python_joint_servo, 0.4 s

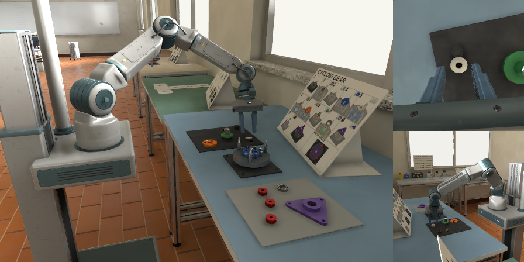R joints -39 57 -51 88 27 55 82, 625 4 40, -3 -32 -95, -99 11 0, 37. Torso joints 487. Base. Camera 150 -956 441, 24 90 -36, 96 -26 -1
arm.servo_j([-0.682, 0.987, -0.896, 1.541, 0.480, 0.960, 1.436])
arm.gripper.move(0.037)
torso.move(0.487)
base.move(0.000, 0.000, 0.000)

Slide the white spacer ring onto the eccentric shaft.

arm.servo_j([-0.663, 1.009, -0.876, 1.552, 0.495, 0.920, 1.425])
